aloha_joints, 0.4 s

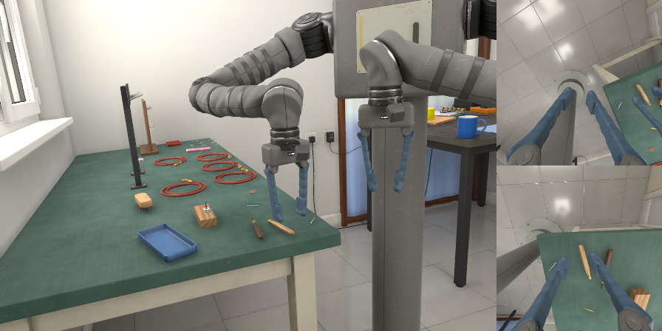R joints 60 41 -80 116 101 -110 -129, 426 -153 50, -1 0 -100, 83 -55 0, 44. L joints 57 24 -70 120 120 -141 -25, 382 47 123, 0 0 -100, 23 -97 0, 30. Camera 1142 213 367, -81 -53 -24, -53 85 -8
[0.993, 0.416, -1.215, 2.101, 2.099, -2.455, -0.437, 0.24, 1.041, 0.724, -1.393, 2.017, 1.765, -1.920, -2.247, 0.35]

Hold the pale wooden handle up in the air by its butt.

[0.985, 0.401, -1.221, 2.101, 2.086, -2.453, -0.530, 0.24, 1.038, 0.724, -1.378, 1.997, 1.762, -1.919, -2.373, 0.35]
